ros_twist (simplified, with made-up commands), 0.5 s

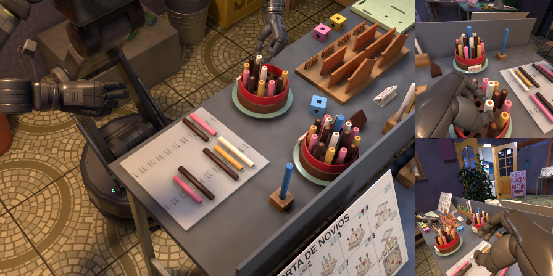R 411 -247 1157, -15 78 -61, 88 39 28, 24, tips 15 27 124, 23 66 126, 7 66 125, -10 40 66, -21 39 60. L 435 248 961, -5 -62 -78, -100 7 1, 6, tips 16 -31 124, 17 -60 126, 6 -45 63, -10 -43 56, -21 -40 53. Base. Camera 1104 -602 1932, -45 42 -79, 68 73 0

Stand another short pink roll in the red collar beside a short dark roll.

right_twist: {linear: {x: 0.000, y: 0.000, z: 0.000}, angular: {x: 0.00, y: 0.00, z: 0.00}}
right_gripper: {position: 0.024}
right_thumb: {thumb_x: 0.000, thumb_y: 0.000, thumb_z: 0.000}
right_index: {index_x: 0.000, index_y: 0.000, index_z: 0.000}
right_middle: {middle_x: 0.000, middle_y: 0.000, middle_z: 0.000}
right_ring: {ring_x: 0.000, ring_y: 0.000, ring_z: 0.000}
right_little: {little_x: 0.000, little_y: 0.000, little_z: 0.000}
left_twist: {linear: {x: 0.003, y: -0.024, z: 0.052}, angular: {x: 0.06, y: -0.06, z: -0.07}}
left_gripper: {position: 0.010}
left_thumb: {thumb_x: 0.000, thumb_y: 0.003, thumb_z: 0.000}
left_index: {index_x: -0.002, index_y: -0.008, index_z: 0.000}
left_middle: {middle_x: 0.000, middle_y: 0.006, middle_z: 0.012}
left_ring: {ring_x: 0.000, ring_y: 0.005, ring_z: 0.015}
left_little: {little_x: -0.002, little_y: 0.002, little_z: 0.006}
cmd_vel: {linear: {x: 0.000, y: 0.000}, angular: {z: 0.000}}
